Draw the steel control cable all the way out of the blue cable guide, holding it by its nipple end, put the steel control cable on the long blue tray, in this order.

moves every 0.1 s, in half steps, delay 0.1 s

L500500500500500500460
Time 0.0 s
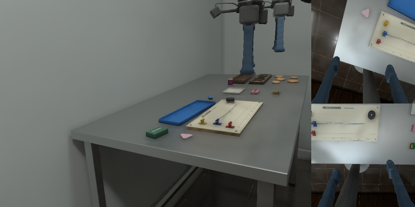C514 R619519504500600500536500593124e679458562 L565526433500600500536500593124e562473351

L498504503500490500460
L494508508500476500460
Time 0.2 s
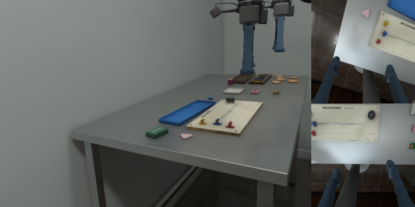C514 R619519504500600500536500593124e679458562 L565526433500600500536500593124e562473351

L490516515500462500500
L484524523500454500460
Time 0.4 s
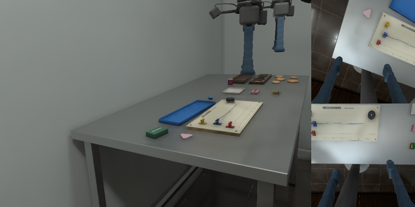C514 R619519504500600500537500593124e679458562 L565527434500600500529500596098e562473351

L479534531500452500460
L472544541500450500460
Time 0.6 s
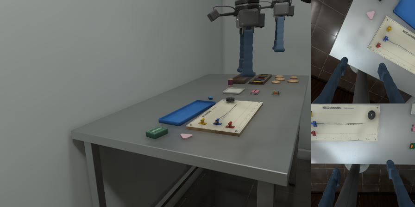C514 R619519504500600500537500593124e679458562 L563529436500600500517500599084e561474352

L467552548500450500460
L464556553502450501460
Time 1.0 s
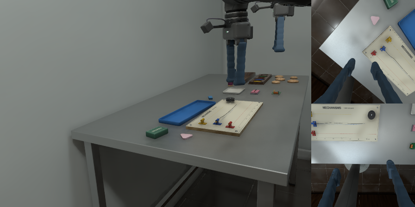C514 R619519504500600500536500593124e679458562 L558537443500600500489501599044e559478359

L464566556502450501500
L465568554502450501500
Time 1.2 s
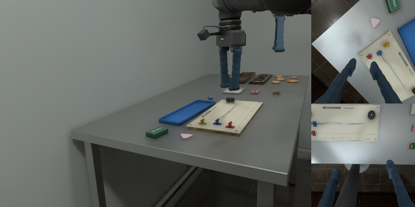C514 R619519504500600500536500593124e679458562 L555542448501600500475501597028e557481364

L466572549502450501500
L468574546502452501500
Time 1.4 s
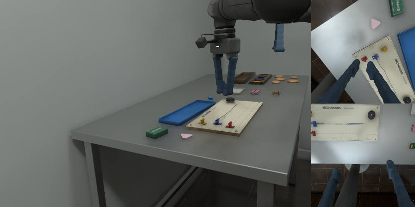C514 R619519504500600500536500593124e679458562 L552547452501600500462500592020e556484368

L472576541500452500500
L476576535501452503500
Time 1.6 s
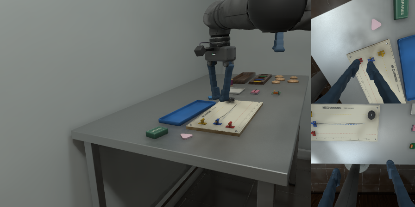C514 R619519504500600500536500593124e679458562 L550553456501600500450500586020e556488372

L482570526501450503500
L488564518501450503500
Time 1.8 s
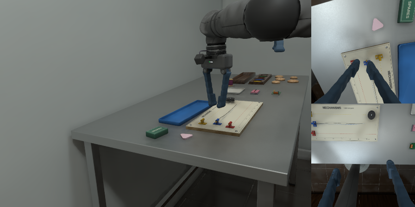C514 R619519504500600500536500593124e679458562 L548560459501600500438501579020e555492375

L492552512502450501500
L495540507500452500500
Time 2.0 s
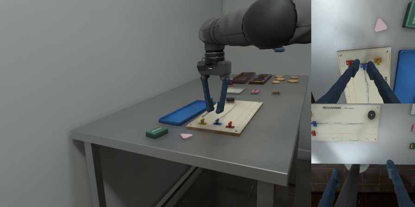C514 R619519504500600500536500593124e679458562 L547565460500600500428500569020e555496377

L498524503502460501500
L499514502
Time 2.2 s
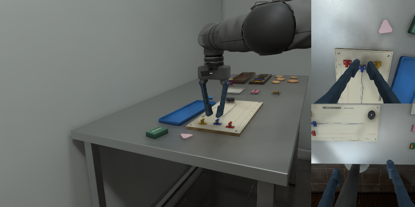C514 R619519504500600500536500593124e679458562 L547568461500600500419501559020e556499378

hold
hold
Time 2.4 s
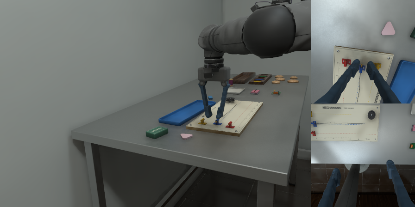C514 R619519504500600500536500593124e679458562 L547569461500600500415500553020e556500378

hold
hold
L503512499
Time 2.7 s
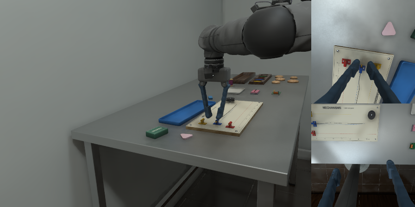C514 R619519504500600500536500593124e679458562 L547569461500600500415500553020e556500378

L503524499
L504536498
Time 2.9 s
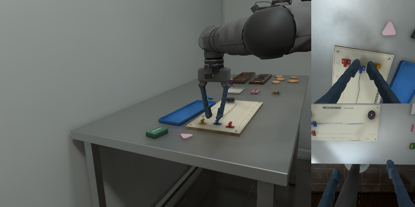C514 R619519504500600500537500593124e679458562 L547570461500600500415500553020e556501378

L503538499500498500500e504528501
L503528499
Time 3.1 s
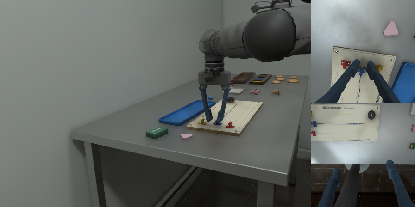C514 R619519504500600500537500593124e679458562 L547573461500600500415500553020e556502378

hold
L502504501500500500500
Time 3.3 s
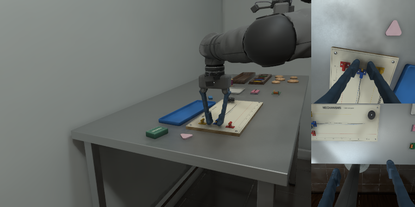C514 R619519504500600500536500593124e679458562 L547575461500600500415500552020e556505378

hold
hold
L500500500500500500480
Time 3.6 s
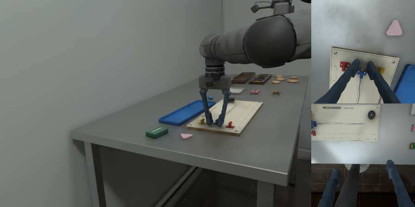C514 R619519504500600500536500593124e679458562 L547575461500600500415500552020e556505378

hold
hold
hold
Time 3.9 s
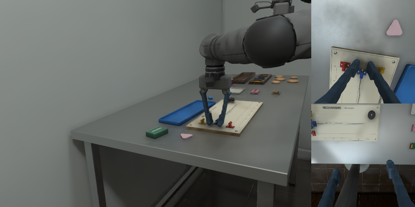C514 R619519504500600500536500593124e679458562 L547575461500600500415500552016e556505378

hold
hold
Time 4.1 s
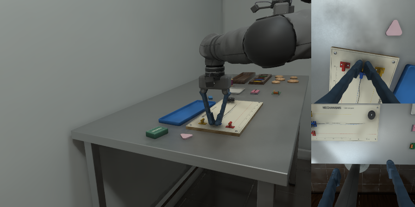C514 R619519504500600500536500593124e679458562 L547575461500600500415500552004e556505378

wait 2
L493500488
L485500475
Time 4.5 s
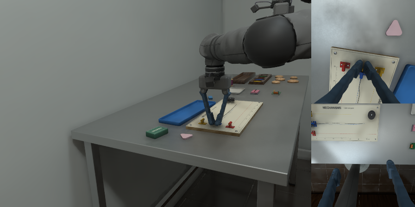C514 R619519504500600500536500593124e679458562 L547575461500600500415500552004e556505378

L471500454
L461498437
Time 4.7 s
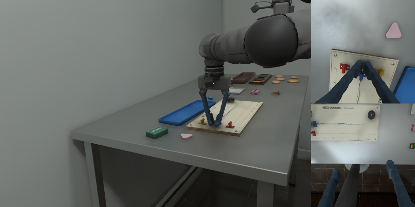C514 R619519504500600500537500593124e679458562 L545575457500600500415500552004e556504375

L451498420
L446498409
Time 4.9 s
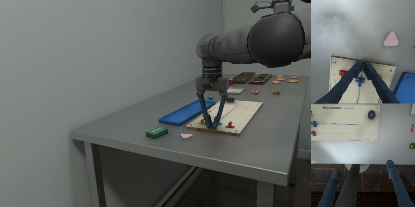C514 R619519504500600500536500593124e679458562 L543575453500600500415500552004e557504373

L441500402
L440500400
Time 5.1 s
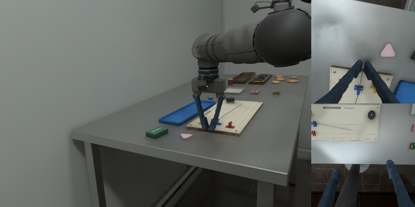C514 R619519504500600500536500593124e679458562 L538575446500600500415500552004e557503367

L440500400
L441500402
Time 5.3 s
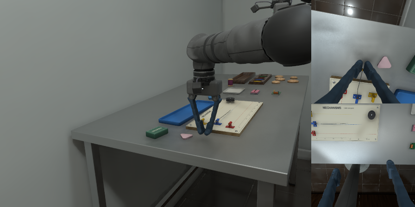C514 R619519504500600500536500593124e679458562 L533575438500600500415500552004e558502360

L441500402
L440498400
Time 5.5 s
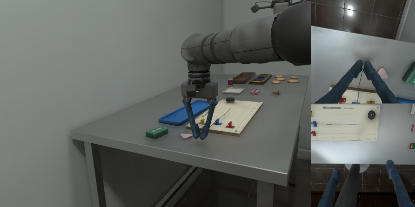C514 R619519504500600500536500593124e679458562 L529575430500600500415500552004e560501354

L440498400
L440498400
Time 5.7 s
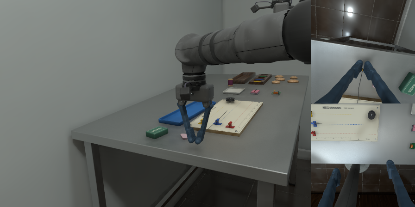C514 R619519504500600500536500593124e679458562 L524575422500600500415500552004e561500349

L440500400
L440500403
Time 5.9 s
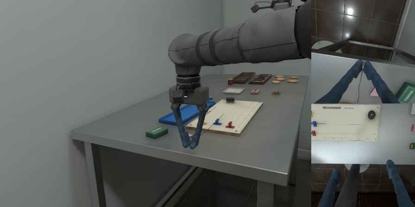C514 R619519504500600500536500593124e679458562 L519575414500600500415500552004e563500345

L442500404
L446500409
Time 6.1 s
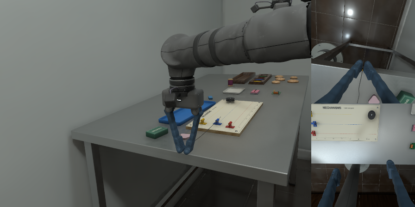C514 R619519504500600500536500593124e679458562 L514575406500600500415500552004e564499342

L454500425
L465500442
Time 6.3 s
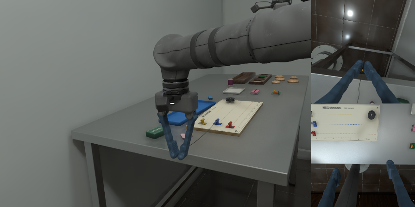C514 R619519504500600500536500593124e679458562 L510575399500600500415500552004e566498339

L478500465
hold
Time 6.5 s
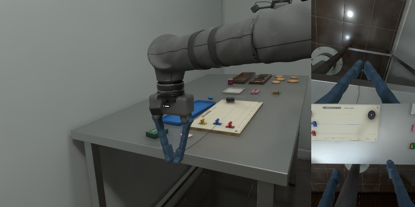C514 R619519504500600500536500593124e679458562 L507575395500600500415500552004e566498337

hold
hold
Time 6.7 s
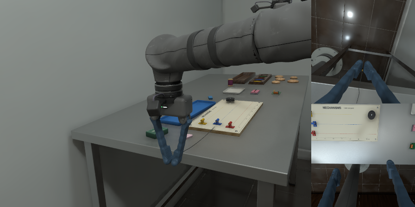C514 R619519504500600500537500593124e679458562 L506575393500600500415500552004e567498337

hold
L500484500
L500464500
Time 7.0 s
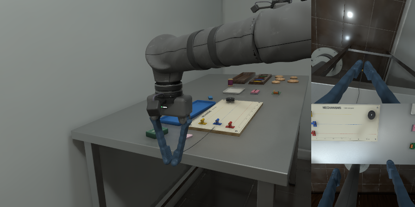C514 R619519504500600500537500593124e679458562 L506575393500600500415500552004e567498337

L500434500
L500408500
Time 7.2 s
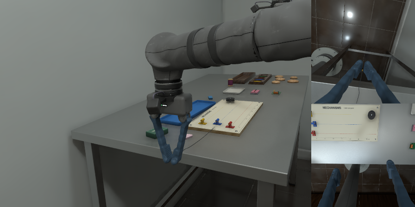C514 R619519504500600500536500593124e679458562 L506573393500600500415500552004e567497337

L500384500
L501370503
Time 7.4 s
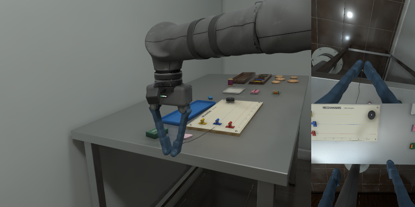C514 R619519504500600500536500593124e679458562 L506567393499600500415499552004e567495336

L500364510498502499500
L501366523
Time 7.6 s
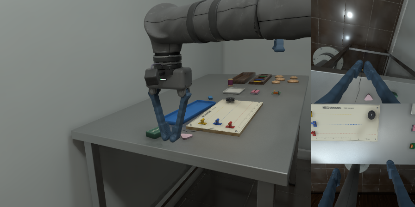C514 R619519504500600500536500593124e679458562 L506557393499600501415499552004e567491336

L504382554
L507404582498502499500
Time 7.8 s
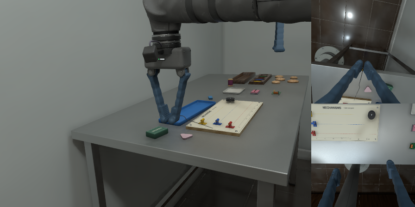C514 R619519504500600500536500593124e679458562 L506546395499600500415499553004e566487337

L508440612
L507470628500504500500
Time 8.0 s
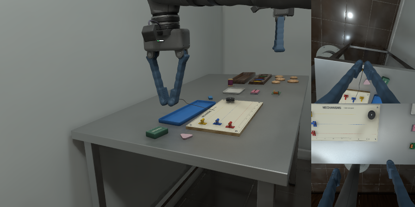C514 R619519504500600500536500593124e679458562 L506537400500600500415500553004e565483341

L507494638
L508504641
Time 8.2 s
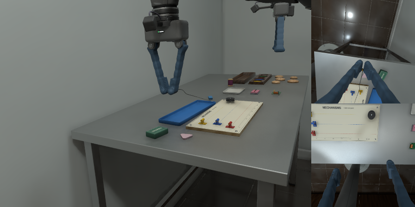C514 R619519504500600500537500593124e679458562 L507533413500600499416500554004e560481353

L508510644502502501500
L509512642
